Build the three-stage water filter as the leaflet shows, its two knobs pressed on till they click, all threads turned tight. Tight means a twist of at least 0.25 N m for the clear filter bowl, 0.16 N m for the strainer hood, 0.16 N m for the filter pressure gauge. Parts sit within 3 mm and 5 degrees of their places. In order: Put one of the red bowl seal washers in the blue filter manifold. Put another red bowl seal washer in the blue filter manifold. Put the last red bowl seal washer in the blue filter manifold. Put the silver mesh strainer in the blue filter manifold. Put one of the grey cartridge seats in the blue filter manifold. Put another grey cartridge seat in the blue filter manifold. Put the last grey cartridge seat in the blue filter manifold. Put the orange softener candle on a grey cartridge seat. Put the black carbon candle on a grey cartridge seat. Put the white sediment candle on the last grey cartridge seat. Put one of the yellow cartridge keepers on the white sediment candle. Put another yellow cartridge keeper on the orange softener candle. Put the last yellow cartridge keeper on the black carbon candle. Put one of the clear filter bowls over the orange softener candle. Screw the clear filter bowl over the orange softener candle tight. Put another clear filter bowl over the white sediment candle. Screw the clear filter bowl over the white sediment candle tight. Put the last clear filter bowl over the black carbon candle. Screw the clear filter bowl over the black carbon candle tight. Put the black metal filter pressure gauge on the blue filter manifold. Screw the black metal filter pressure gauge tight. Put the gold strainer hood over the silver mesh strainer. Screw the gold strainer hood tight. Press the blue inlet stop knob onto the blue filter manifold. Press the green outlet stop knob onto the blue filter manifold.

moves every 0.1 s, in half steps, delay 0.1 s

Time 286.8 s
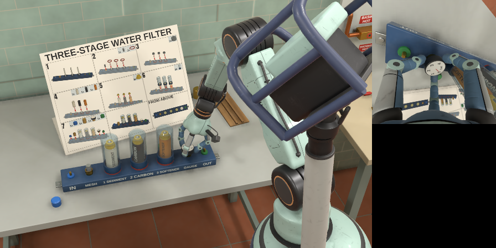C541 R503804566471595493404471505039t500473646i525512646m477514646e539673523

R501500497470604491500i488496496
R499500498468604492500i487497495
R500500500468604492500
R500500500467604490500
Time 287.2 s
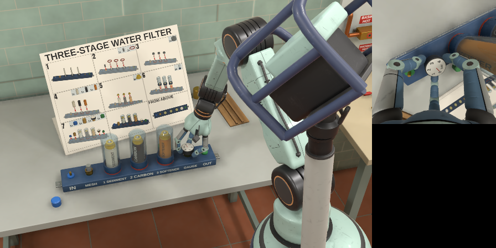C541 R503804566471595493437486576039t500473647i526512647m478515645e539672523

R500498500467604490500t500508497i488498496m506493498
R500498500468604492500
R500498500468604492500t500508497i489497496m509495497
R503500501468602492500i489496496m510495496
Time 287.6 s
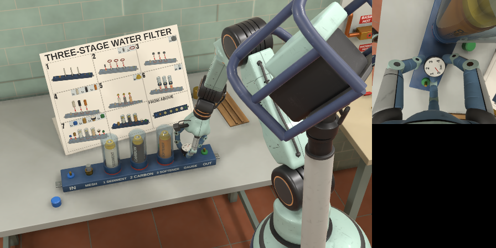C541 R503804565471595493510511599038t500473646i524513646m476513646e539673523

R503500501470602491500t500509497m511495496
R502500499470602491500m510495496
R502498499470604491500i490498497
R500498500467604490500
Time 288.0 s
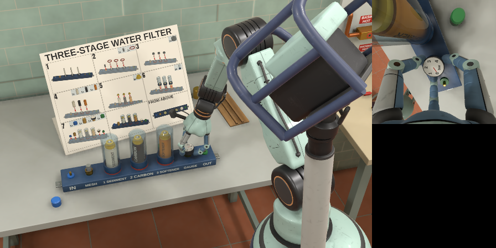C541 R503804566471595493576528559038t500473647i524512645m477513646e539673523

R500498500467604490500
R502500499468604492500
R502500499468604492500t500509496i492499499m509494496
R502502499468604492500t500508497i493500500m508495497
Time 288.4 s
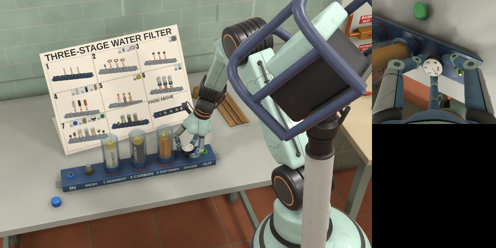C541 R503804566471595493594528481039t500472647i524512644m476514647e539672523

R499502498468602492500t500509496m509494496
R502500499467604490500i491497498m510493496
R502500499467604490500t500509497i490495497
R501500497468602492500m511492495
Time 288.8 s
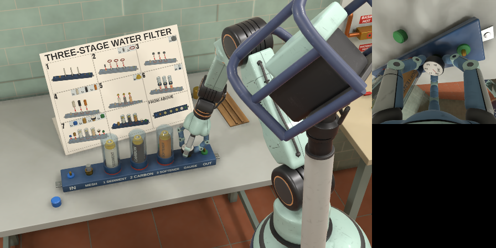C541 R503804566471595493552510415038t500474646i524514646m476515647e539673523

R501500497470596491500
R501500497481560494500i489496496
R501500497493520498500
hold
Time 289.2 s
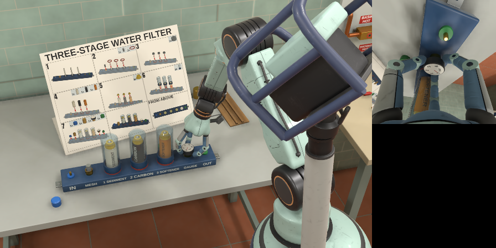C541 R503804566471595493500493400039t500474646i525513647m477515647e539673523

hold
R501498497497498503500t500504499i494498498m505495498
R501498497496498508500t500499500i500499500m501500500
R501498497497496509500t500498500i502501500m498501500
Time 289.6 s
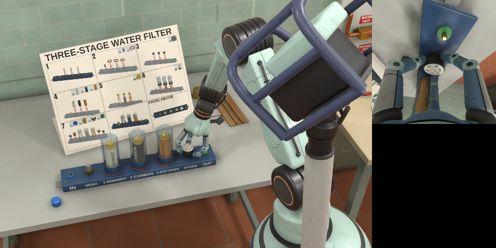C541 R503804566469595493500492400039t500474646i525513647m476515647e540673524

R501496497501486510500t500496500i504502500m497502500
R500496500514452510500t500493500i506505499m493504499
R500496500529418511500t500493500m494503499
R500498500535402511500t500495501i503503500m496501500
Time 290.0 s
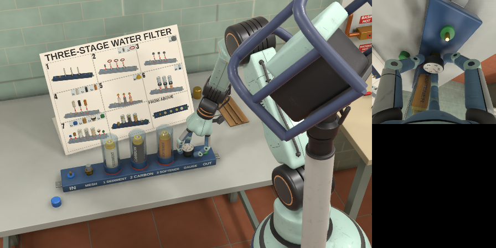C541 R503803566464593491525500403050t500467646i529516647m472518647e541673524

R500498500537400511500
R500500500537398511500m500499500
R500500500537400511500t500501500i499500500
R500500500538400513500i499500500
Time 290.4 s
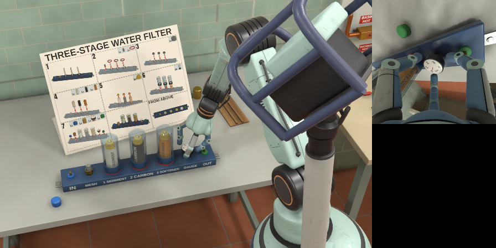C541 R503803566465593491583527451056t500464647i532518647m469518647e541673524

R500500500538398513500
R500500500537398511500
R500500500537400511500
R500500500537400511500
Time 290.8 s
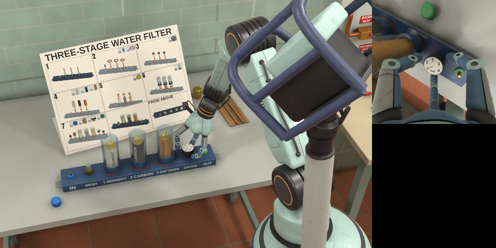C541 R503803566465593491588537531055t500465647i531518647m469518647e541673524

R500500500537398511500
R500500500538398513500
R500500500538400513500
R500500500537398511500
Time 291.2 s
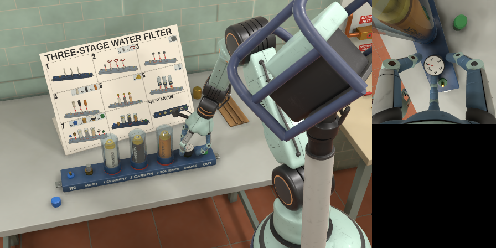C541 R503803566464593491537523590055t500465647i531518647m469518647e541672524

R500500500537398511500
R500500500537400511500
R500500500537400511500
R500500500538398513500
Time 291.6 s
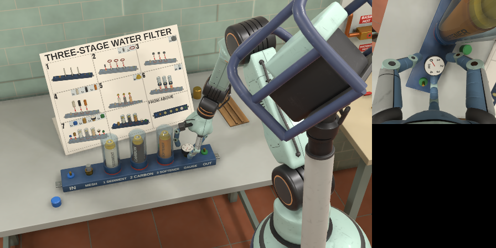C541 R503803566465593491462495593055t500465647i531518647m469518647e541672524

R500500500538398513500
R500500500537398511500
R500500500537398511500
R500502500537400511500
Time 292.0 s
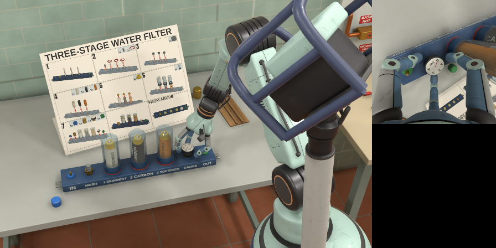C541 R503803566464593490411470535055t500465647i531518647m469518647e541673524

R500502500537400511500
R500502500537400511500
R500502500538398513500
R500502500538398513500
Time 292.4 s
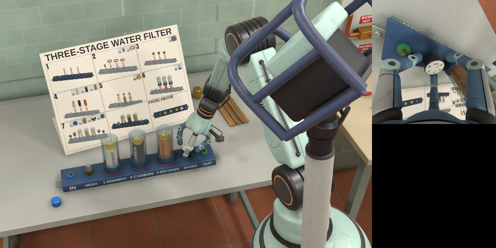C541 R503803566465593490418464456055t500465647i531518647m469518647e541673525

R500502500535406511500
R500502500523442507500
R500500500509480501500
hold
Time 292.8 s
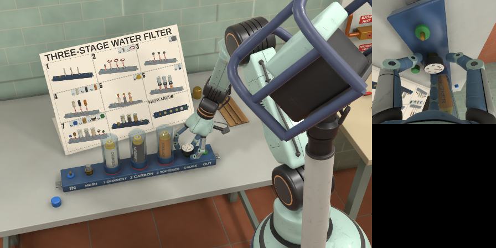C541 R503803566464593491456475414055t500465647i531518647m469518647e541673525

R500500500500500500500
hold
hold
R500500500501500497500t500505500i496497500m504497500
R498500501501502496500
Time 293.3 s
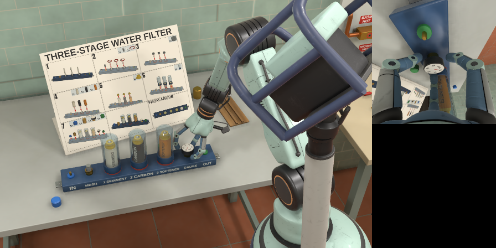C541 R503803566465593491457475413055t500465647i531518647m469518647e541673524

R498500501500502494500t500505500i496497500m504497500
R500500500500502494500t500505500i495497500m505498500
R500498500500506494500t500505500i495498500m505498500
R499500498497518492500t500501500i495498500m505498500
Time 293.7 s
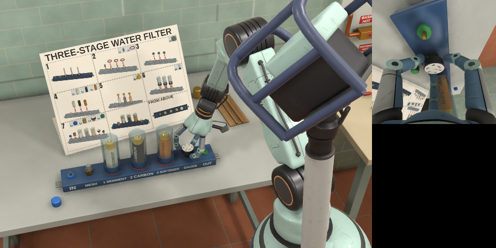C541 R503803566469595492454477414043t500471647i525514647m474515647e540673523

R499500498487552492500t500502499i498499499m502499499
R499500498474584492500t500505498i494497498m505496498
R500502500470600491500t500510497i490495496m509494496
R500502500469604489500t500511496i489494495m510492495
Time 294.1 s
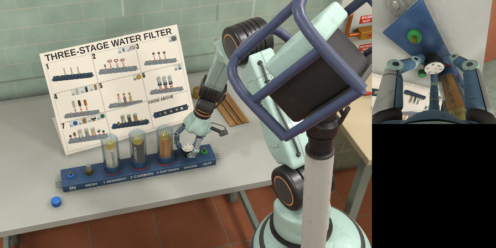C541 R503803566471595493420471447040t500471647i524514647m476515647e539672523

R500502500468604492500
R500502500468602492500m508492497
R501500497467604490500i488495495
R499500498469604489500t500509497
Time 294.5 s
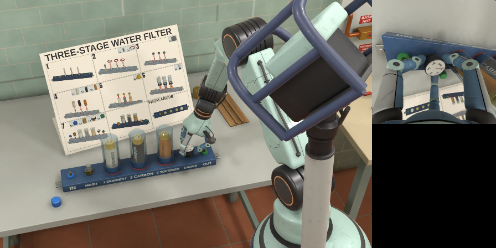C541 R503804566471595493407474526038t500473646i525513647m478514645e539673523

R499500498470602491500
R500500500468602492500
R500500500468604492500
R499500498468604492500
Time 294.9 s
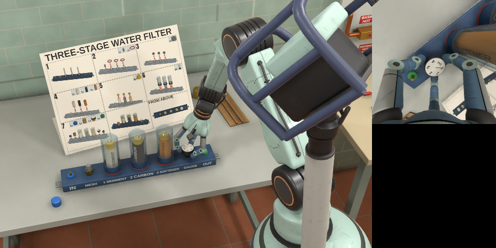C541 R503804566471595493453492588039t500472647i525512647m477514645e539673523

R499500498468604492500
R500500500468604492500
R502500499468604492500
R502500499468604492500i488497496m510492496
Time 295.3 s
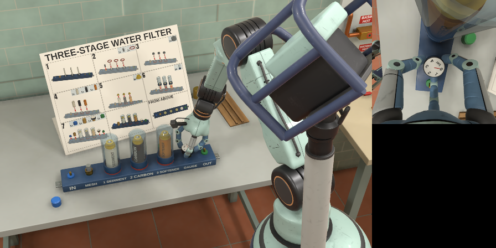C541 R503804566471595493528516595038t500473646i523512646m476514646e539673523

R502500499467604490500
R502500499467604490500
R501498497470602491500i489499498
R501498497470602491500
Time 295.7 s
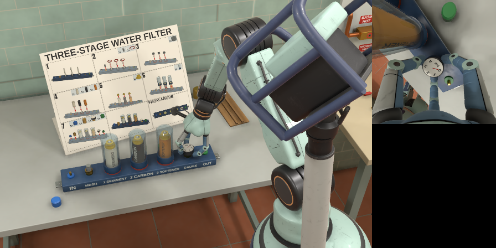C541 R503804566471595493586529541038t500473647i523511645m475514647e539673523

R501500497468602492500
R501500497466604492500m511490495
R501500497468602492500
R499500498467604490500i488498496
